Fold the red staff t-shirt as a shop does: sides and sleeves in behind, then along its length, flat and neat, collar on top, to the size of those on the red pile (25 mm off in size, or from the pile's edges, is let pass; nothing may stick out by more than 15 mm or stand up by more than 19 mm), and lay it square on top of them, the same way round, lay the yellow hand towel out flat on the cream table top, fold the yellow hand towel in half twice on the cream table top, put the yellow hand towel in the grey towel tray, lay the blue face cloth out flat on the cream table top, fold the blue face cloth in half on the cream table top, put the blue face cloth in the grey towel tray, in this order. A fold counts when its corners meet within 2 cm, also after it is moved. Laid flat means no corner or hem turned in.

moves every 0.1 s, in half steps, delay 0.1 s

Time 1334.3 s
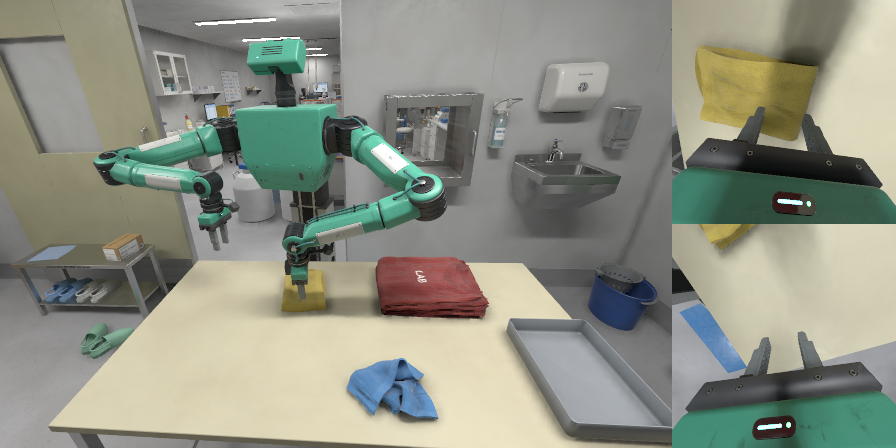C525 R397618473500600500475500403041e310554503 L467648449499598522506522403056e555565435

hold
hold
hold
hold
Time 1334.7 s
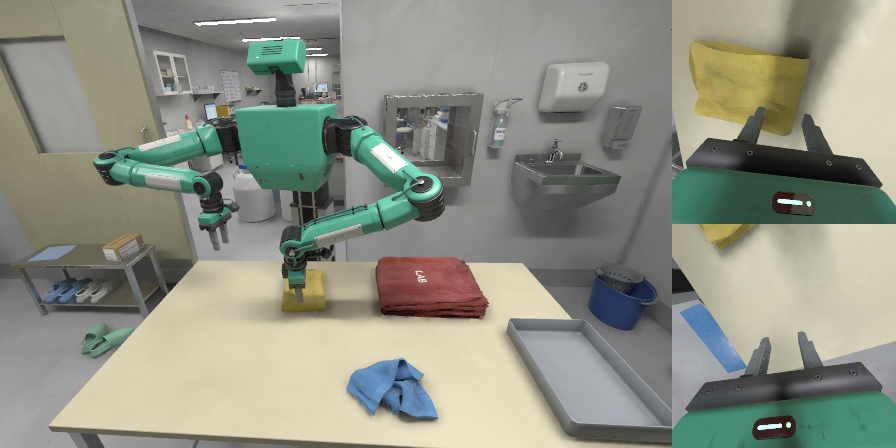C525 R397618473500600500475500403041e310554503 L466648447499597523506523403056e555565435

hold
L501510502
L501522502
L501530504
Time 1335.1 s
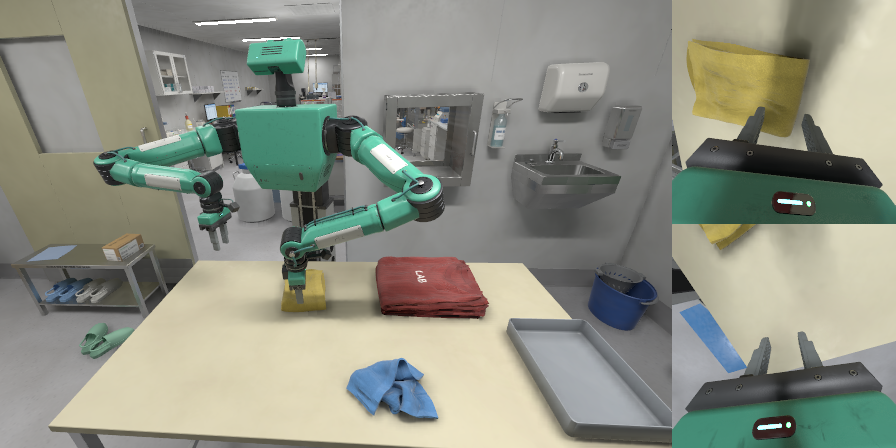C525 R397618473500600500475500403041e310554503 L466650447499597523506523403056e555565435

L501534502500498500500
L502536501e487514500
L502534501
L501530502
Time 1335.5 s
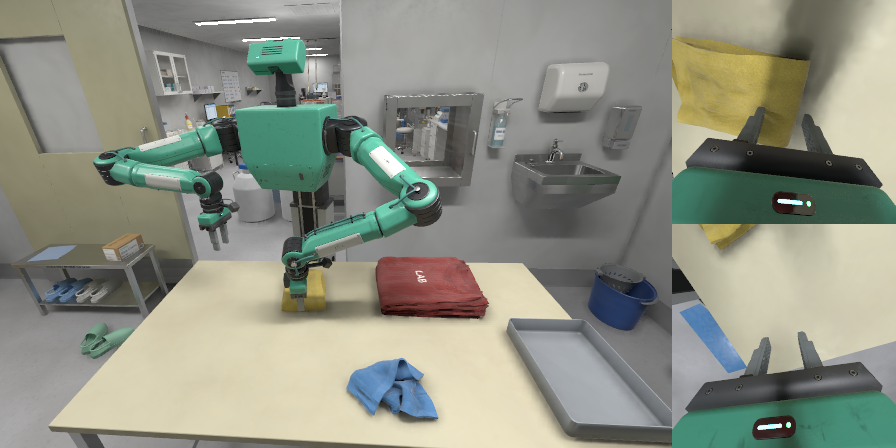C525 R397618473500600500475500403041e310554503 L467659447499597523507523403056e553569435

L499526504
L501514504
hold
hold
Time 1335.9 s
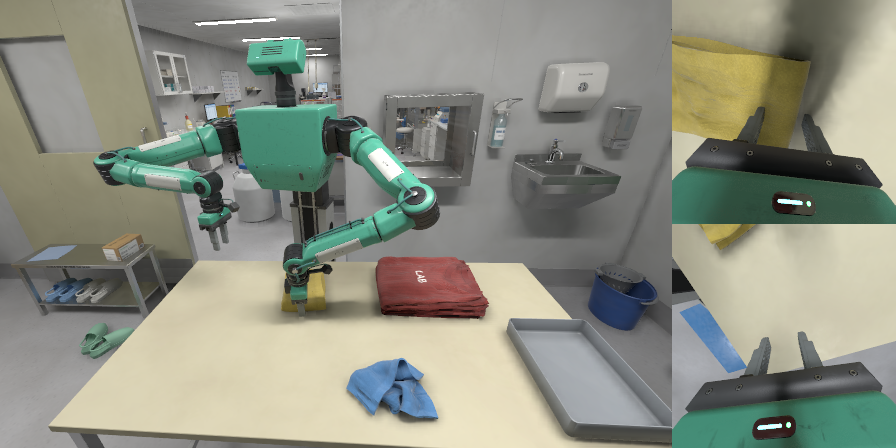C525 R397618473500600500475500403041e310554503 L466662448499597523507523403056e552571436

L501500502
L501502502
L501502502
L501502502
hold
L501502502
hold
